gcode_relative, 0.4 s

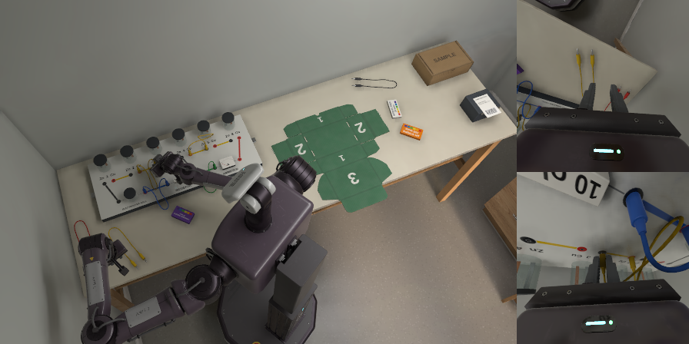R 681 -77 916, 65 0 -76, 0 100 0, 11. L 472 327 1007, 16 -4 -99, 17 99 -1, 27. Base. Camera -229 355 2612, 28 -35 -89, -78 -62 0

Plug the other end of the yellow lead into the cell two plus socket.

T1 G91 G1 X-1.0 Y0.0 Z-12.3 A0.0 B0.0 C0.3 S0.0
T2 G91 G1 X-0.4 Y0.0 Z0.2
